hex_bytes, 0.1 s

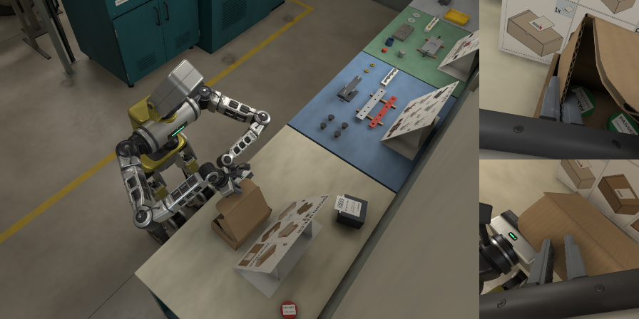R 69 1228 708, 57 81 15, 25 0 -97, 16. L 148 1340 739, 67 49 -56, -61 -6 -79, 2. Base. Camera 1444, 5 82 57, 100 -6 0

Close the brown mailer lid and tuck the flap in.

800800800800800800DAA800800800800800800DA2800800800
